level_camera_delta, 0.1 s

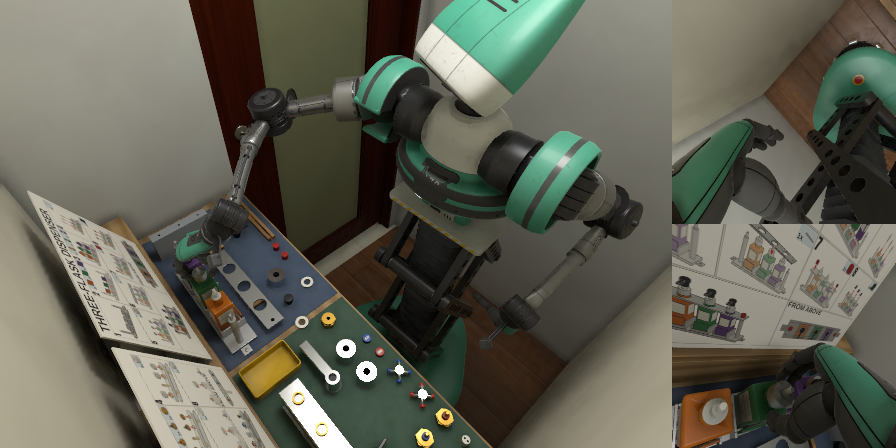R -331 842 572, -1 100 0, -100 -1 -2, 37, tips 14 21 124, 23 73 125, 6 72 125, -10 41 60, -21 39 55. L 411 1012 568, -25 56 79, -64 -71 30, 96, tips 15 12 123, 21 -106 124, 4 -106 125, -13 -107 122, -28 -104 102. Base. Camera 1846, 0 76 66, 100 0 0

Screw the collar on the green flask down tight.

R499499500500448500499t500500500i500500500m501500500r500499505l500501503 L500500500 B500500500
